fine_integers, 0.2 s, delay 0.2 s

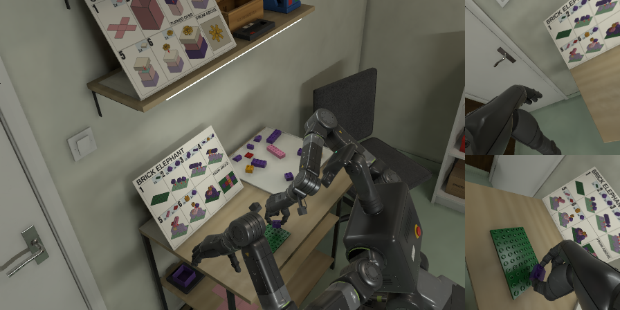R 458 43 837, 3 -10 -99, 95 32 0, 14, tips 16 27 124, 16 67 125, 7 45 63, -10 43 56, -22 41 51. L 500 412 1015, 0 0 -100, -100 0 0, 96, tips 15 12 123, 21 -106 124, 4 -106 125, -13 -107 122, -28 -104 102. Base. Camera 77 1090 2001, 36 -71 -61, -91 -41 -7
45794,4258,83689,17818,24831,-975,1407,1642,2700,12422,1574,6743,12523,676,4473,6290,-987,4282,5586,-2192,4138,5100,49967,41169,101537,22210,-22202,-28,9600,1504,1197,12309,2111,-10566,12424,400,-10619,12530,-1256,-10691,12154,-2814,-10436,10222,0,0,0

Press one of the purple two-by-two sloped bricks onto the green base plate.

45772,4337,82540,23523,20606,-316,2,1916,5091,11695,1868,4491,11760,676,4475,6281,-994,4315,5539,-2119,4052,5180,49950,41163,101524,22218,-22210,-51,9600,1503,1197,12309,2111,-10565,12424,400,-10619,12530,-1256,-10690,12154,-2814,-10436,10223,-20,10,1
